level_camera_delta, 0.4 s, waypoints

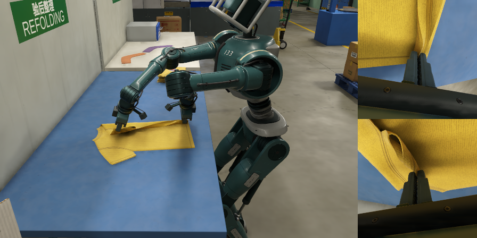R -277 631 1223, -35 88 31, -3 32 -95, 3. L 22 647 1331, -6 88 48, -9 -48 87, 3. Base. Camera 1477, 0 43 90, 100 1 0

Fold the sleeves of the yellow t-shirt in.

R500519497500500501499 L500505499501500500497 B499500500
